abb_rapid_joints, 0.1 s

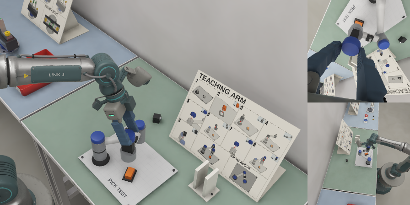R joints 22 -3 107 -12 62 43, 434 -214 241, 16 -27 -95, 87 49 0, 46. Torso joints 17. Base. Camera -37 -832 1134, 48 53 -70, 74 -67 0
MoveAbsJ [22.0,-2.9,106.9,-12.4,62.0,42.8], vmax, fine, tool0;
g_MoveTo 46.3;
Set_torso [17.3];
Set_base [0.0,0.0,0.0];

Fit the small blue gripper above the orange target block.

MoveAbsJ [22.0,-2.8,107.6,-12.5,61.2,43.0], vmax, fine, tool0;
g_MoveTo 36.5;
